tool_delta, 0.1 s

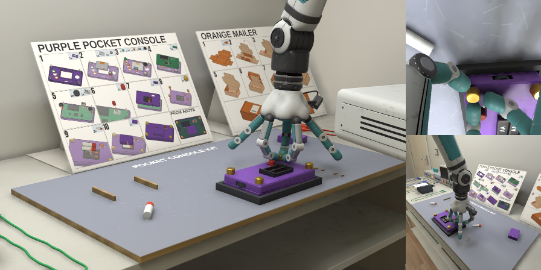R 171 378 1284, -4 100 -6, -24 -7 -97, 23, tips 0 -19 132, 112 -36 130, 11 16 132, -11 16 132, -112 -36 130. Base. Camera 424, 1 25 97, 100 -2 0

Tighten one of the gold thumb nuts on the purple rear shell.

R500500500500500500492t500505500i499500500m498496500r502496500l499500499 B500500500
